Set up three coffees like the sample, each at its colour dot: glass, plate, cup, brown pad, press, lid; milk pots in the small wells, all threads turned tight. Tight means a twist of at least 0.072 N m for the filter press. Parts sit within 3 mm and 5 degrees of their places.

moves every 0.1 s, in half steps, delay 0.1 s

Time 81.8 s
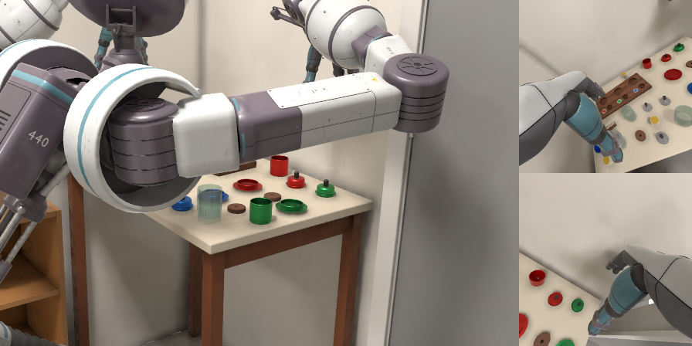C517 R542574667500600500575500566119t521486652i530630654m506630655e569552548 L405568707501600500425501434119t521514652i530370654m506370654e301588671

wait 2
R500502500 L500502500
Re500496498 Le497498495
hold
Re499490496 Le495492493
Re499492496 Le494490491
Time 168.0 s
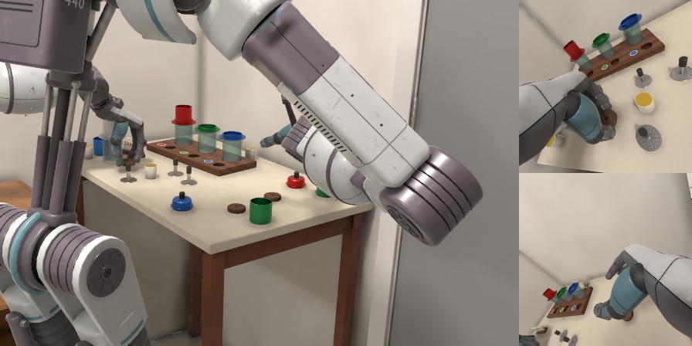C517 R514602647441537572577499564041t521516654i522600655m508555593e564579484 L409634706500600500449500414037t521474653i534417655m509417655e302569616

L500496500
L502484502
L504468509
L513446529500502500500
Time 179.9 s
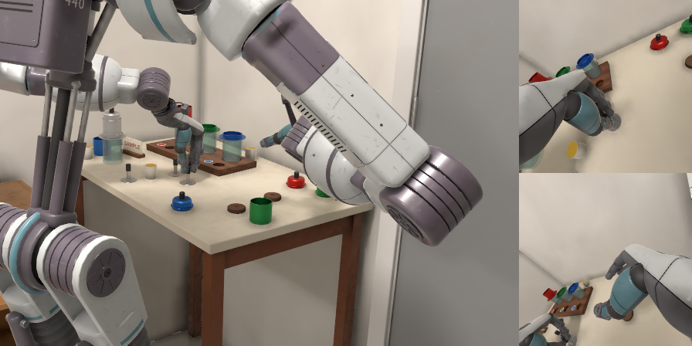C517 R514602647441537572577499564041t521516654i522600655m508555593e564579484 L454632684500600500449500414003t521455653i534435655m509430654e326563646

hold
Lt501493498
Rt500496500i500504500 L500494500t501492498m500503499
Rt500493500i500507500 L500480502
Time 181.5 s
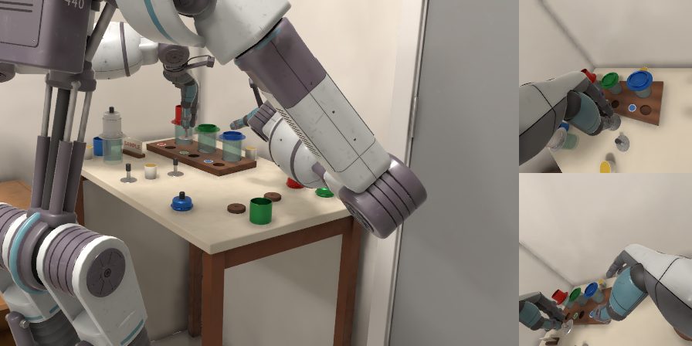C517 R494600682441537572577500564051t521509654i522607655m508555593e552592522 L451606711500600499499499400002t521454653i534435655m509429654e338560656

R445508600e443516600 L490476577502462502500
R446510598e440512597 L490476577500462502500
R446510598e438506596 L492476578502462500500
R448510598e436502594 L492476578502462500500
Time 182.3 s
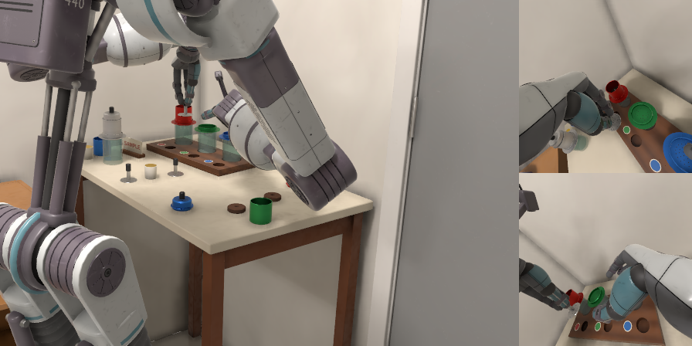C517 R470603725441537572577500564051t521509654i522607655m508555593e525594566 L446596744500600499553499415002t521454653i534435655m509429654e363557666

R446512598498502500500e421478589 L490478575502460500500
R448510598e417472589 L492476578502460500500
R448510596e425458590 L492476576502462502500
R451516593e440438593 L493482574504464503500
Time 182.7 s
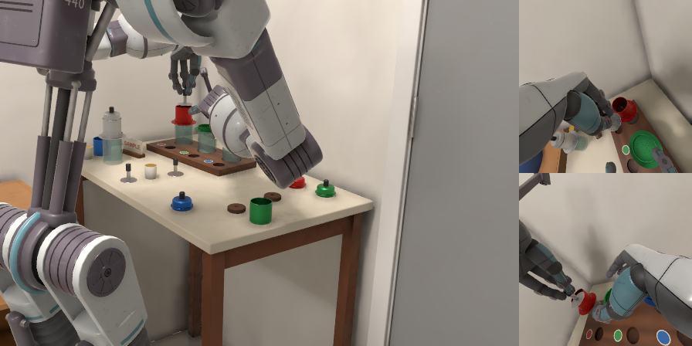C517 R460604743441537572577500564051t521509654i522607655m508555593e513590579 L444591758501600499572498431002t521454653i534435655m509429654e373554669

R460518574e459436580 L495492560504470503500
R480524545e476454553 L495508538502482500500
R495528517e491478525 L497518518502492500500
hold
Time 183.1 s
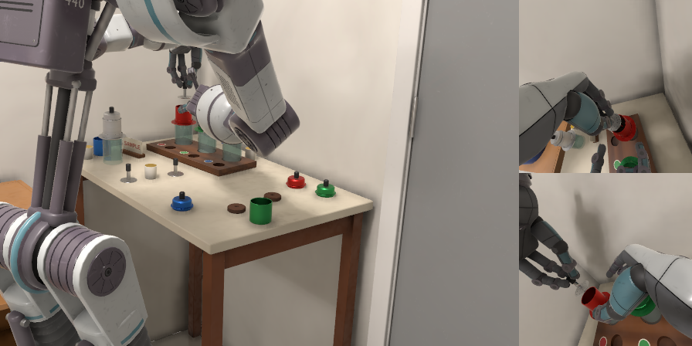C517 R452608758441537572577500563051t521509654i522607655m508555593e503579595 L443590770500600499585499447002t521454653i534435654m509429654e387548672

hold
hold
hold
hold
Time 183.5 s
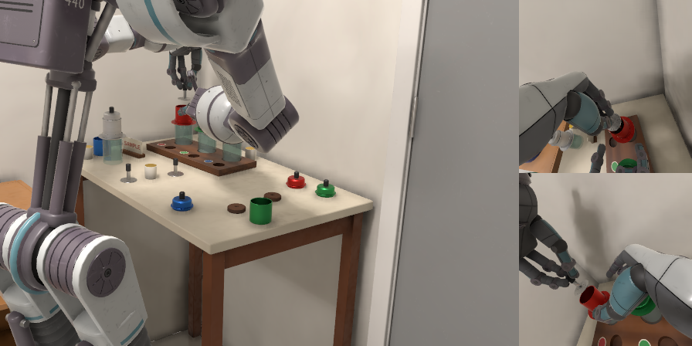C517 R452609758441537572578500563051t521509654i522607655m508555593e503578596 L443591770500600500585500448002t521454653i534435654m509429654e387548672

hold
L500498500
L500496502
hold
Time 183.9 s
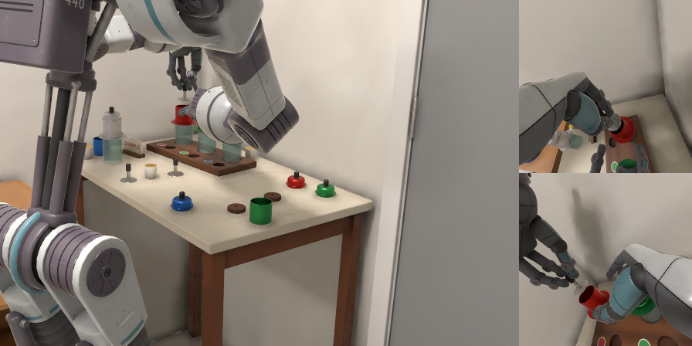C517 R452609758442537572578500563051t521509654i522607655m508555593e503578596 L443591771500600500585500448002t521454653i534435654m509429654e387548672

hold
hold
R493504505t500501500i500498500 L499510496
R486506512t500504500i500495500e485486516 L497518493500498498500
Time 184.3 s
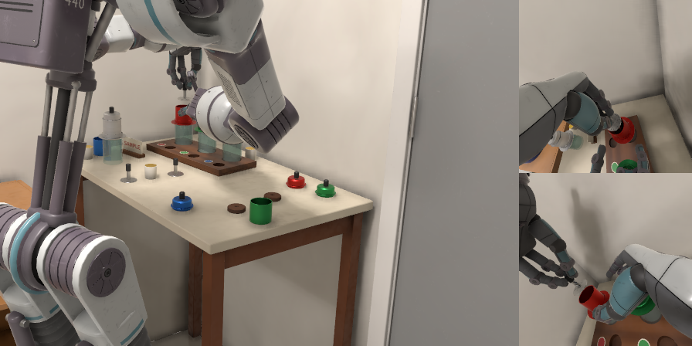C517 R452609758442537572578500563051t521509654i522607655m508555593e503578596 L443591771500600500585500448002t521454653i534435654m509429654e387548672

R476510520e477474526 L497524493
R475510528i499495500e469466535 L496522497500500498500
R472514532t500503500i499495500e459464537 L498520500
R474516532t500503500i500496500e452466538 L498518500
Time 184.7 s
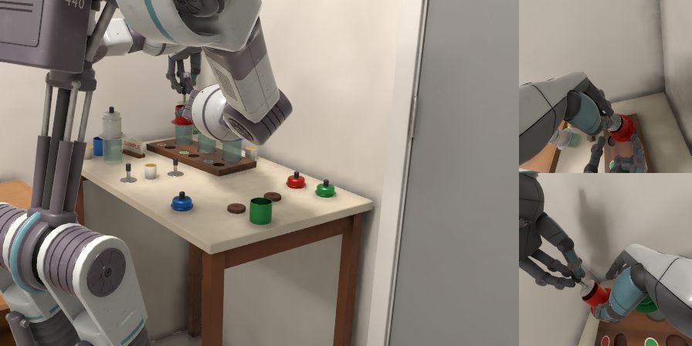C517 R448611762441537572578500563046t521513654i522602655m508555593e498574600 L443595770501600500586499449002t521454653i534435654m509429654e386550671

R479514529t500503500e454468532 L502516500
R484510521t500503500e457474525 L500522500
R489508514i500496500m500499499e469484517 L500526500
R492504509t500500499i500499500m500499500e478490510 L500524500
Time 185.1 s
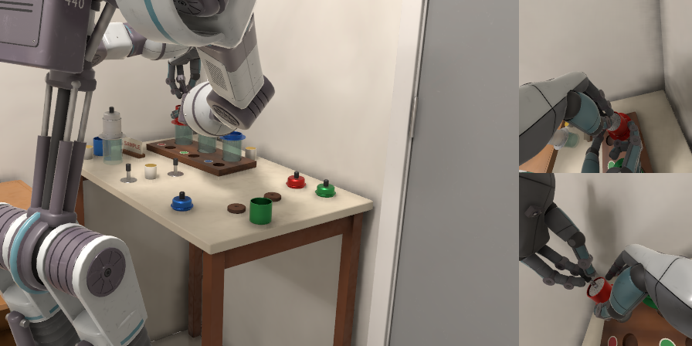C517 R443614767441537572577500563041t521516654i521598655m508555593e489568607 L442599770501600500586499448002t521454653i534435654m509429654e387552671

Rt500501500i500499500 L500524498t500493498i499503499
Ri500502500 L500522500
R500498500t500501500 L500516500
Lt500494498
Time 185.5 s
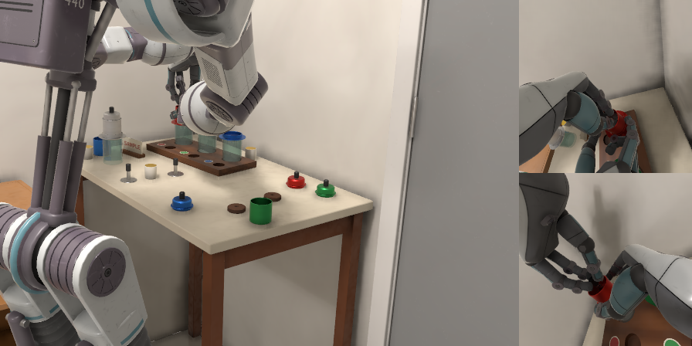C517 R442615768441537572578500563038t521517653i521597655m508554593e486566608 L442604770501600500586499448002t521454653i534434655m509429654e387554670

Lt500496499i500502500m500503499
hold
Lt500495499
hold
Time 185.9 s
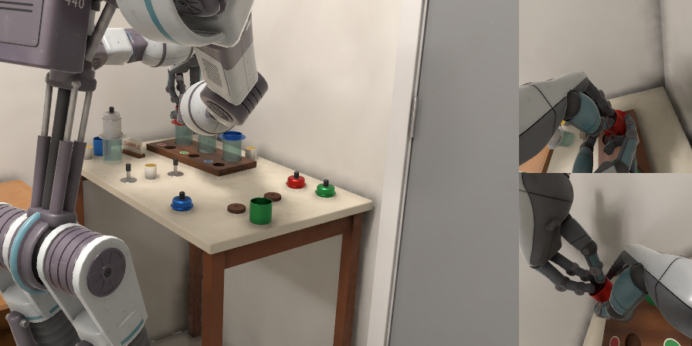C517 R442614768442537572578500563038t521518653i521598655m508554593e486566608 L442605770501600500586499448003t521455653i534434655m509429654e387554670

hold
L500502498
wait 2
Li499503498m500504498
Lt500494498
Lt500493498i499503499m500505498
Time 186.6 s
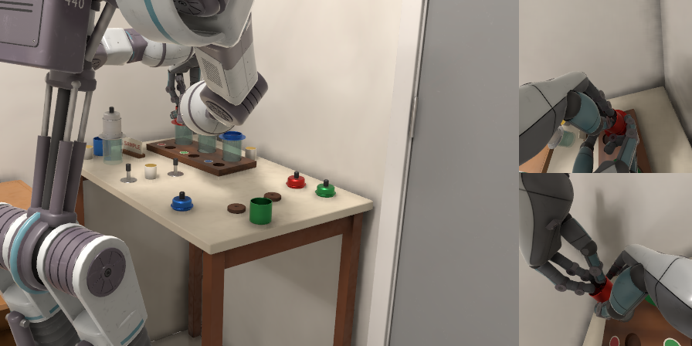C517 R442615768442537572578500563038t521518653i521598655m508554593e486566608 L442605769501600500586499448002t521454653i534435655m509429654e387554670

Rt500503500i500496500 Lt501489496i498505498m499506497
Rt500505500i500495500 L502502500500500502500t501487496i498506498m499507497
Ri500495500 L502504500
Rt500499500i500495500 L502504498500500502500t501489496
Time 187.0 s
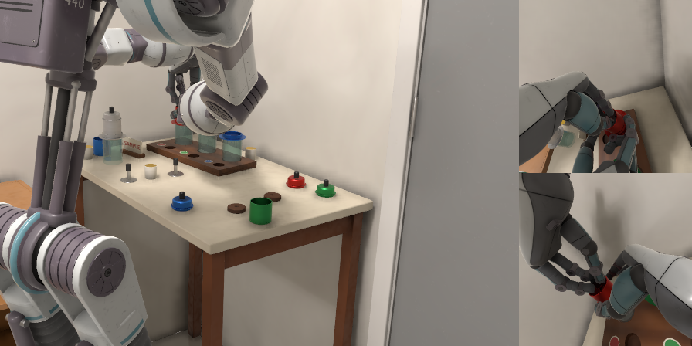C517 R442615768442537572578500563035t521519653i521595655m508554593e486566608 L442605770501600500586499448001t521454653i534435655m509430654e387554670

Ri500495500 L500504498500526500500t501488496i499506498
Ri501495500 L498506498500572500500e401510494
Ri501495500 L495506495498610500500m500508497
R496500501t500503500i500497500 L493506493498626498500
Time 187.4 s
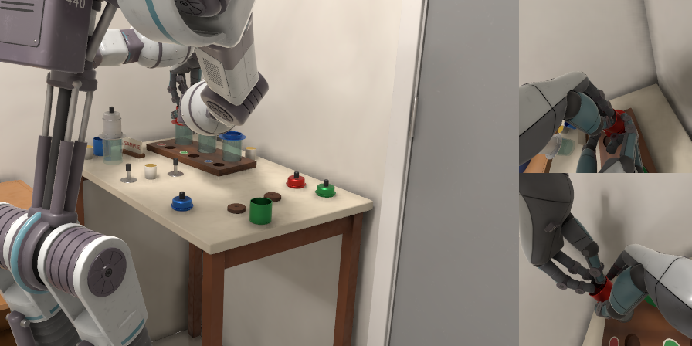C517 R443615768441537572578500563033t521519653i522590655m508554593e486566608 L443605769499600500566501425000t521453652i534436654m509430654e373555669

Rt501508499i501493498m500500498 L495506495498624498500e361486483
R500502502t501514498i501488497m500499496 L494506497499614496500e384466489
Rt501514498i502486497 L496506497499600496500
R502502502t501514498i502486497m500500496 L496506499499562496500
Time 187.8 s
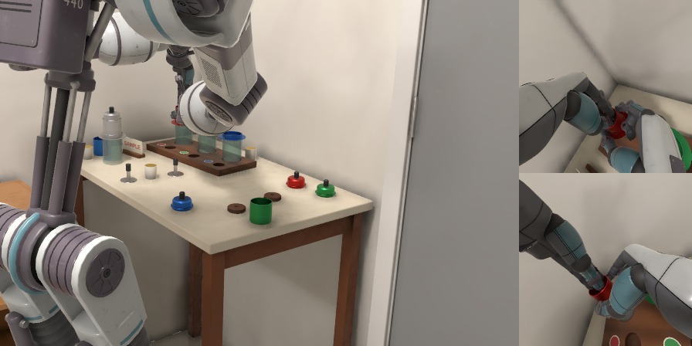C517 R442615768442537572578500563030t522521653i522589654m509554591e486566608 L442605769498600500499500400000t521453652i534436654m509429654e354551667

R502504502i502486498m500500496 L498506500499526496500
R502504502m500500496
R502504502t500514498m500500496
hold
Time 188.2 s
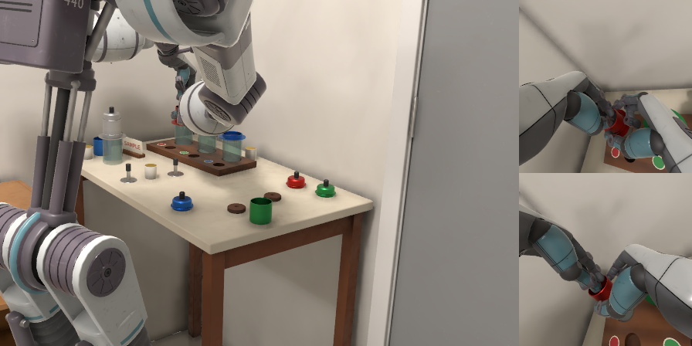C517 R442615768441537572578500563029t522521653i523587654m509553586e485566608 L442605769500600500472500404000t521453652i534436654m509429654e348549666

R500506502m500500496
hold
hold
Rt499515498m500501498
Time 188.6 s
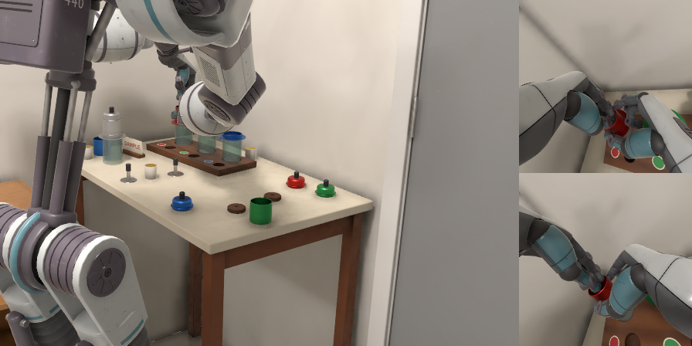C517 R442615768441537572578500563030t522521653i523587655m509553581e485566608 L442605769500600500472500404000t521453652i534436654m509429654e348549666

L500504500500506500500e495490503
L500504500498528500500e485476505
Rm500502499 L500504502498554500500
L500504502498570500500
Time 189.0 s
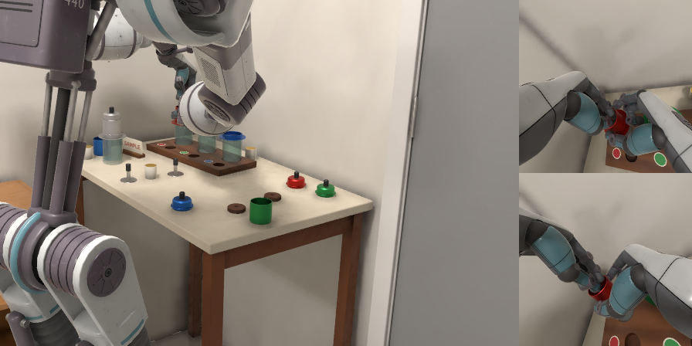C517 R442615768441537572578500563030t522521653i523587655m509554579e485566608 L442605769500600500461500408000t521453652i534436654m509429654e347547666

L498504502498572498500
L499504504498572498500
L499504504498572498500
L499504506498572500500
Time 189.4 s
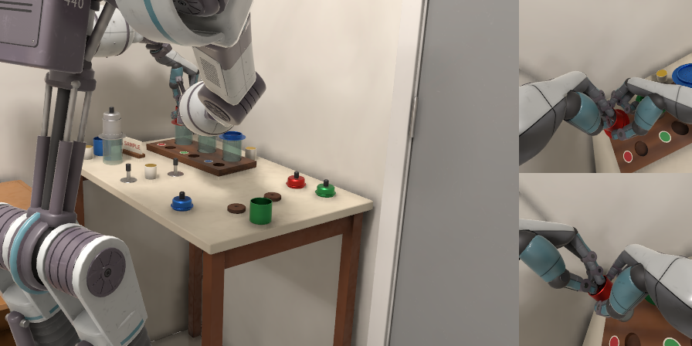C517 R442615768442537572578500563031t522521653i523588655m509556579e485566608 L441605769499600501422500438000t521453652i534436654m509429654e347545667

L499504506498574500500
L501504506498576500500
L501504508498578500500
L501504506498558500500
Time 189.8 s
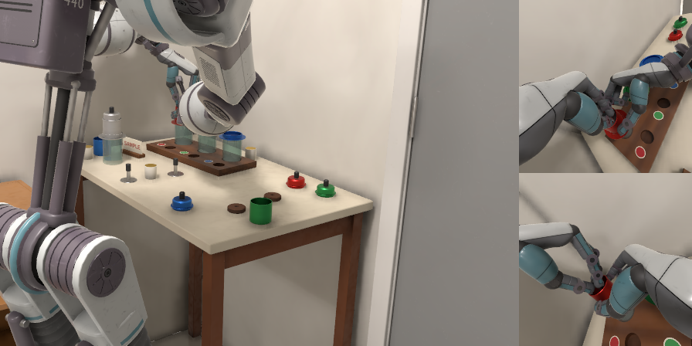C517 R442615768442537572578500563031t522521653i523588655m509556579e485566608 L441605769500600501401500484000t521453652i534436654m509430654e359544671

L501504504498530500500
hold
L500504502t499488496
hold
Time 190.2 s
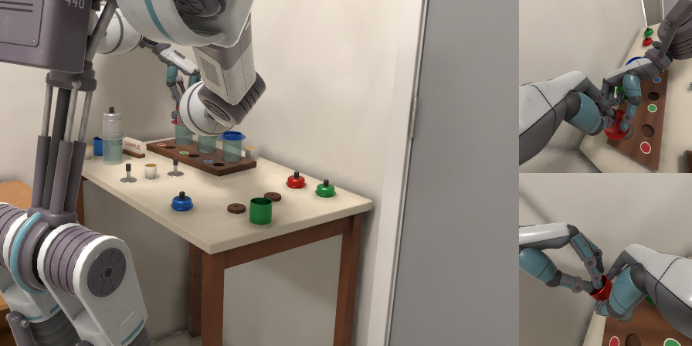C517 R442615768442537572578500563031t522521653i523588655m509556579e485566608 L441605770501600500400501504000t522453653i534436654m509430654e370542674

Lt499492498i499503499m499505498
L504502503t500498500i500501500m500501500
L506502503t500501500i500499500m500499500
L506500503
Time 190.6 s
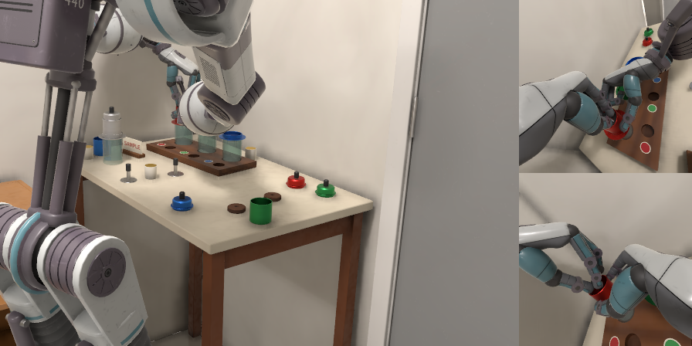C517 R442615768442537572578500563030t522521653i523588655m509556579e485566608 L441605770500600500400500504001t521454653i534436655m509430654e371542674

L504496503500490502500t500500499i500498500m500498500
Rt498514498 L502494502500462502500t500500499e439508489
L502492500500436500500t500502499i500495500m500495500
L498492498502424498500t500502500i500495500m500496500
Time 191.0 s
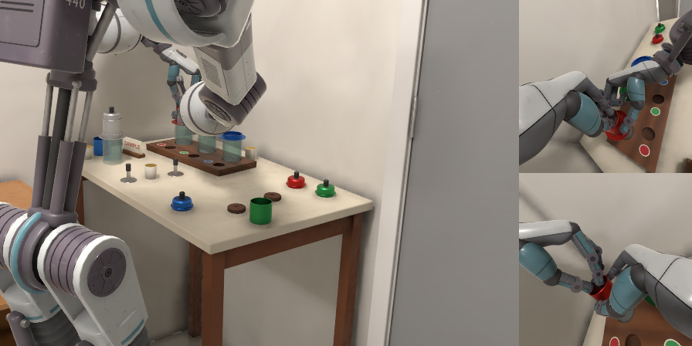C517 R443615769441537572578500563031t522521653i523588655m509556579e485566608 L442604770498600499402498481007t521457653i535433655m509427654e361543672

L500492498503424496500t501503500i500495500m500498500
L500496498502426498500i500498500m500501500e440520475
L502502498502426498500t500501500i500496500m500501500e467544472
L504500501502422500500t500499500i499496500e494566468
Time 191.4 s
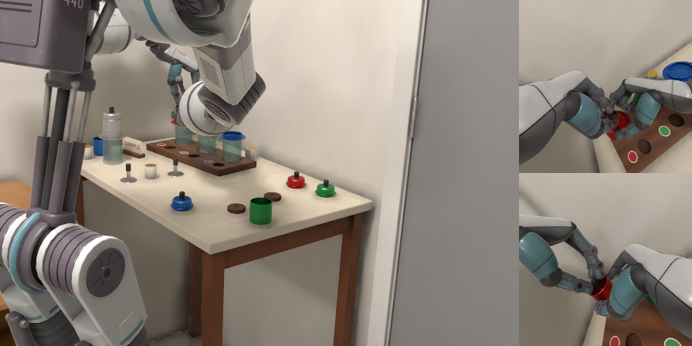C517 R442615769441537572578500563030t522521653i523588655m509556579e485566608 L442603769499600499420499440012t522460653i534429654m509425654e350545668

L502500502502418500500e521584465
L500500502502414500500e538580470
L500502502502406502500
L500500502502400502500
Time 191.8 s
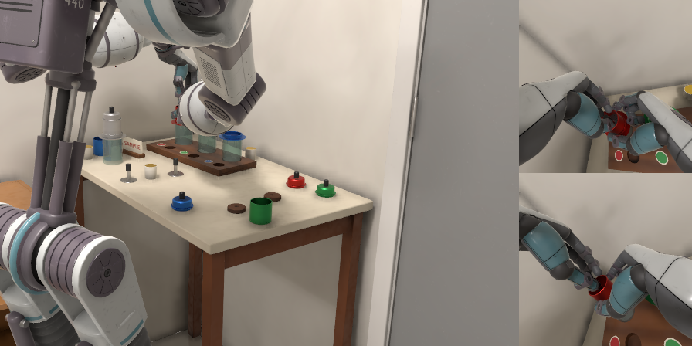C517 R442615769441537572578500563031t522521653i523588655m509556579e486566608 L442603769501600499474499403013t522459653i534425654m509425654e355561662

L502500502502392502500
L502504502501384504500
L504504503501376504500
L504506503501372506500e655484518
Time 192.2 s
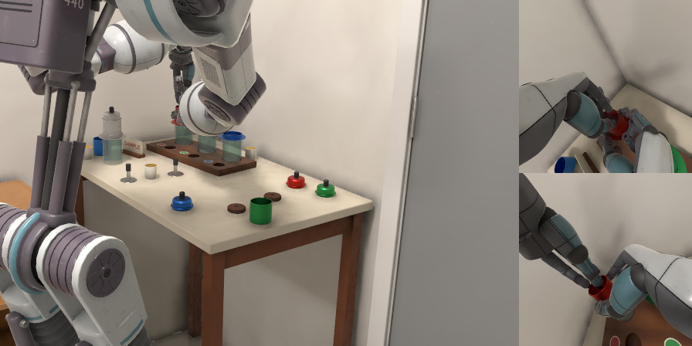C517 R442615769441537572578500563031t522521653i523588655m509556579e485566608 L442603770503600499550498413013t522459653i534425654m509425654e375565663

L504506499501390506500
L502502498501436506500
hold
R500506500500500500500
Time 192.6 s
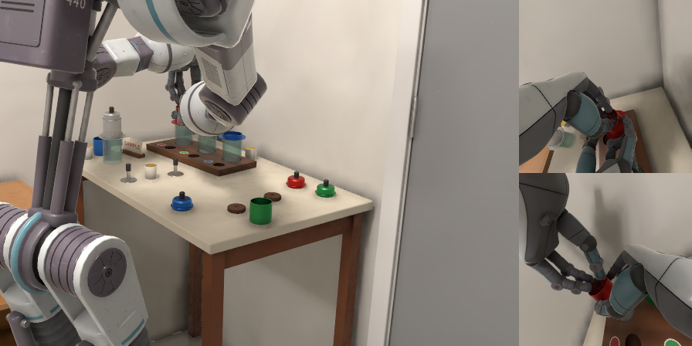C517 R442615769441537572578500563031t522521653i523588655m509556579e485566608 L442604769501600500585499448013t522459653i534425654m509425654e392562665

hold
R500506500
hold
hold
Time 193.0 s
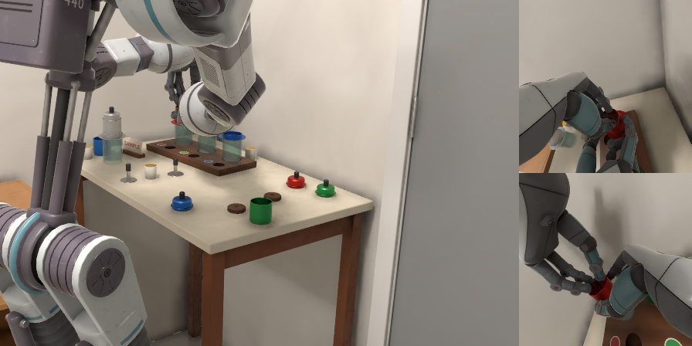C517 R442615769441537572578500563031t522521653i523588655m509556579e485566608 L442604769500600500585500448013t522459653i534425654m509425654e393562665

L500504500t500499500i500502500m500502500
L500506500t500497500i500505500m500504500
L500508500
L500506500t499497501i500505500m500504501
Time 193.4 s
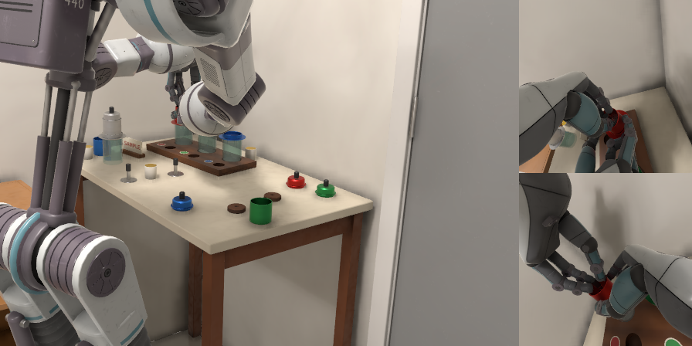C517 R442615769441537572578500563031t522521653i523588655m509556579e485566608 L442604769500600500585500448008t522457653i534429655m509429654e393562665

L500506500t499497501i500501500m500504501
Lt500497500m500505500
L502504500i500503499m500501499
L502504498498506500500t501493498i499505499m500502498
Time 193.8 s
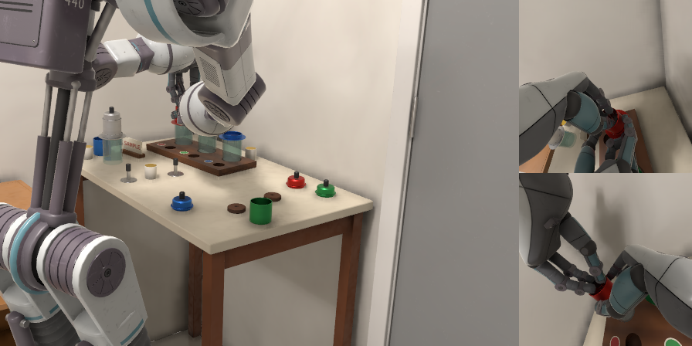C517 R442615769441537572578500563031t522521653i523588655m509556579e485566608 L442605769500600500585500448005t521455654i534429655m509431655e393562665

L502504498498548500500t501490497i499507498m500504497
L498504500498594500500t501490496e379524486
L494504497500622498500t501490496i498508497m499506497
L492502499498626498500t501488496
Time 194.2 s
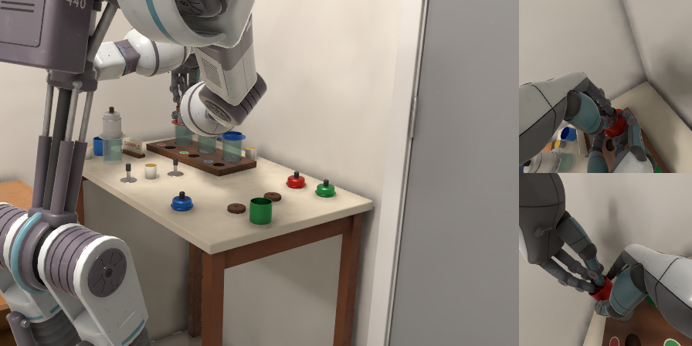C517 R443615769441537572578500563031t522521653i523588655m509556579e485566608 L442605769499600499557500418002t522453653i534431655m509431654e383565664

L496502499498620498500e374488487
L498502500499612496500
L498502502499600496500
L497502504499590496500
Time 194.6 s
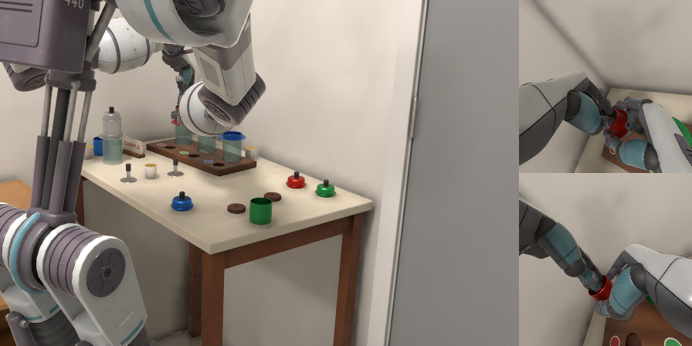C517 R442615768441537572578500563031t522521653i523588655m509556579e485566608 L441605769498600500480500402000t522452652i534431655m508432654e358563661

L499502504499584496500e470466511
L499502504497582495500
L499502504496582497500
L499502504498580498500
